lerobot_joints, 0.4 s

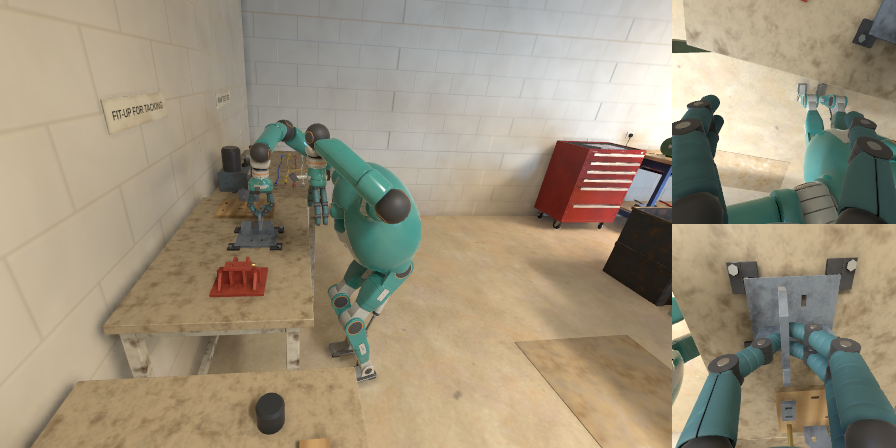R joints 151 34 -102 81 127 -80 80, 486 53 122, 4 -1 -100, 98 -19 4, 1, tips 0 -9 145, 12 10 146, -12 10 146. L joints 131 100 -60 119 -51 115 -31, 335 307 224, 0 0 -100, 0 -100 0, 126, tips 0 75 145, 12 -74 147, -12 -74 147. Torso joints 391. Base. Camera 577 1198 619, -30 -85 -43, -95 31 5
{"right_j1.pos": 150.5, "right_j2.pos": 34.0, "right_j3.pos": -102.5, "right_j4.pos": 80.8, "right_j5.pos": 127.4, "right_j6.pos": -79.7, "right_j7.pos": 80.1, "right_grip.pos": 1, "right_thumb_x.pos": 0.0, "right_thumb_y.pos": -8.8, "right_thumb_z.pos": 144.8, "right_index_x.pos": 11.5, "right_index_y.pos": 9.9, "right_index_z.pos": 146.2, "right_middle_x.pos": -11.5, "right_middle_y.pos": 9.6, "right_middle_z.pos": 146.4, "left_j1.pos": 131.3, "left_j2.pos": 100.1, "left_j3.pos": -60.0, "left_j4.pos": 118.6, "left_j5.pos": -50.9, "left_j6.pos": 115.3, "left_j7.pos": -30.7, "left_grip.pos": 100, "left_thumb_x.pos": 0.0, "left_thumb_y.pos": 75.1, "left_thumb_z.pos": 145.4, "left_index_x.pos": 11.5, "left_index_y.pos": -74.1, "left_index_z.pos": 146.5, "left_middle_x.pos": -11.5, "left_middle_y.pos": -74.1, "left_middle_z.pos": 146.5, "t1.pos": 391.2, "forward.pos": 0.0, "left.pos": 0.0, "turn_left.pos": 0.0}

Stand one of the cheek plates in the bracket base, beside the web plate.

{"right_j1.pos": 149.8, "right_j2.pos": 34.1, "right_j3.pos": -102.7, "right_j4.pos": 81.9, "right_j5.pos": 126.6, "right_j6.pos": -78.5, "right_j7.pos": 80.7, "right_grip.pos": 0, "right_thumb_x.pos": 0.0, "right_thumb_y.pos": 21.3, "right_thumb_z.pos": 125.3, "right_index_x.pos": 11.5, "right_index_y.pos": -14.3, "right_index_z.pos": 133.2, "right_middle_x.pos": -11.5, "right_middle_y.pos": -15.3, "right_middle_z.pos": 132.3, "left_j1.pos": 131.3, "left_j2.pos": 100.2, "left_j3.pos": -60.0, "left_j4.pos": 118.7, "left_j5.pos": -50.9, "left_j6.pos": 115.3, "left_j7.pos": -30.7, "left_grip.pos": 100, "left_thumb_x.pos": 0.0, "left_thumb_y.pos": 75.1, "left_thumb_z.pos": 145.4, "left_index_x.pos": 11.5, "left_index_y.pos": -74.1, "left_index_z.pos": 146.5, "left_middle_x.pos": -11.5, "left_middle_y.pos": -74.1, "left_middle_z.pos": 146.5, "t1.pos": 391.3, "forward.pos": 0.0, "left.pos": -0.1, "turn_left.pos": 0.0}
